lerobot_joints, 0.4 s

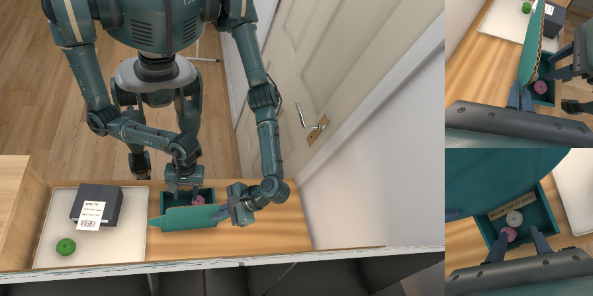R joints 24 -1 -38 94 4 -101 63, 467 -33 92, 28 -2 -96, -40 -91 -10, 48. L joints 55 7 -41 46 75 -84 -83, 565 25 129, -14 -62 -77, -98 22 -1, 2. Torso joints 493. Base. Camera 763 -159 875, -46 32 -83, 36 92 16
{"right_j1.pos": 24.5, "right_j2.pos": -0.7, "right_j3.pos": -37.7, "right_j4.pos": 93.6, "right_j5.pos": 3.7, "right_j6.pos": -101.1, "right_j7.pos": 62.7, "right_grip.pos": 44, "left_j1.pos": 54.7, "left_j2.pos": 7.3, "left_j3.pos": -40.6, "left_j4.pos": 45.8, "left_j5.pos": 75.2, "left_j6.pos": -84.4, "left_j7.pos": -82.8, "left_grip.pos": 2, "t1.pos": 493.2, "forward.pos": 0.0, "left.pos": 0.0, "turn_left.pos": 0.0}

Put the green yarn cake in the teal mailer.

{"right_j1.pos": 19.7, "right_j2.pos": 11.6, "right_j3.pos": -32.5, "right_j4.pos": 106.3, "right_j5.pos": 8.4, "right_j6.pos": -103.1, "right_j7.pos": 58.2, "right_grip.pos": 44, "left_j1.pos": 54.7, "left_j2.pos": 7.3, "left_j3.pos": -40.6, "left_j4.pos": 45.7, "left_j5.pos": 75.2, "left_j6.pos": -84.3, "left_j7.pos": -82.9, "left_grip.pos": 0, "t1.pos": 493.9, "forward.pos": 0.1, "left.pos": -0.1, "turn_left.pos": 0.0}
